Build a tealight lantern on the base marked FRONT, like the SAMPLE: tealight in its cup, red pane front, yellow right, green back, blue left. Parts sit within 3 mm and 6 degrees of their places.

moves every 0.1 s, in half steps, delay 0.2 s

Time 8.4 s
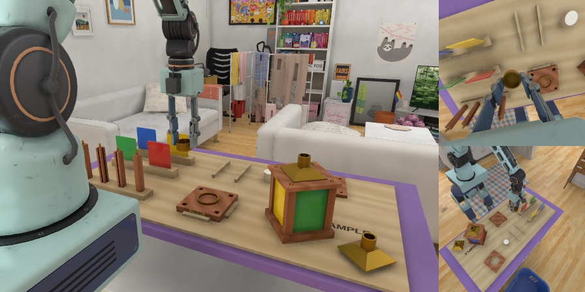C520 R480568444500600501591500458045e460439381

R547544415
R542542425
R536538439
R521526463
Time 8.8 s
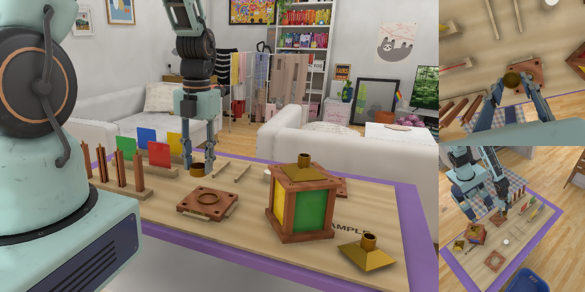C520 R490577425500600501591500458045e467438376

R511518480
R504508494
hold
R500500500
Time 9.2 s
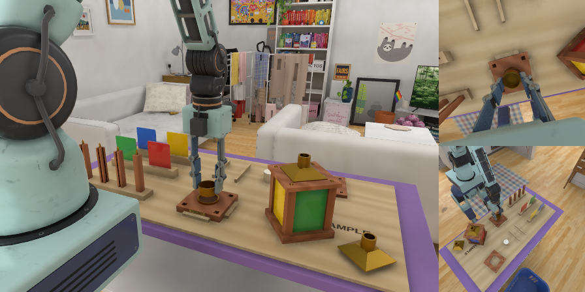C520 R495583416500600500591500458045e471439376

hold
hold
R498506500
R498512500
R498516500
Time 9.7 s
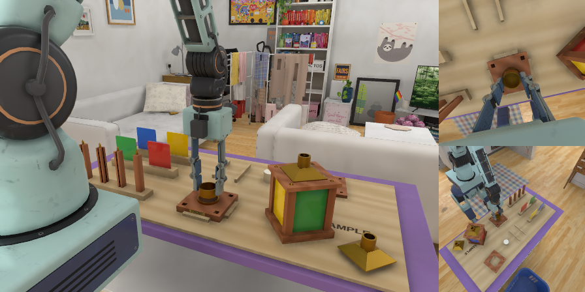C520 R495584415500600500591500458045e471439376

R500514500
R500510500
R500508500
hold
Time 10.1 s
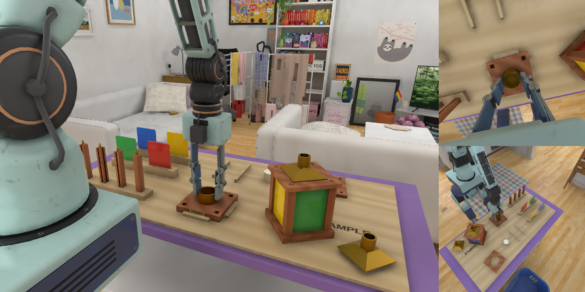C520 R495588415500600500591500458045e472441378

hold
R500502500500500500517
hold
hold
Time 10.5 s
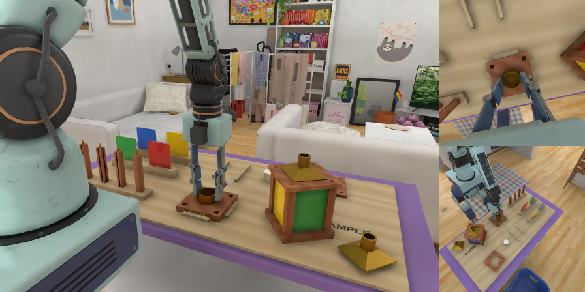C520 R495588415500600500591500458045e473441379

hold
hold
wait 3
R510470508
R522444517
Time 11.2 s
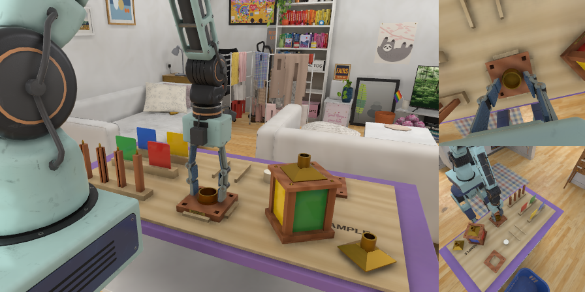C520 R495588415500600500591500458062e473442379

R541450533
R559472548
R572490560
R578500562
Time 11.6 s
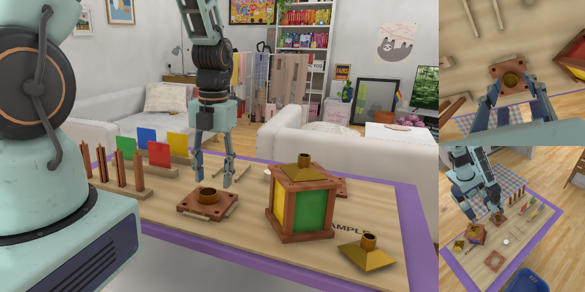C520 R500580419501600501591500458062e472439375

R580506564
R580506564
R580506564
R578506562
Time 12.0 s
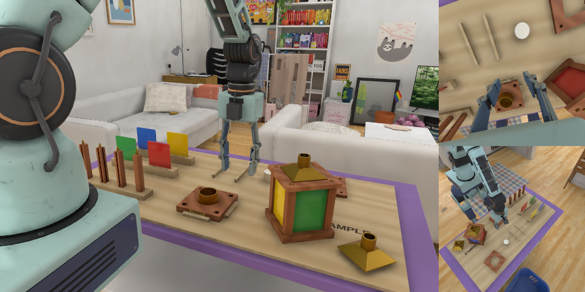C520 R517579432500600500591500458062e480447382

R568508556502500498500
R555510546
R533510527
R516510512
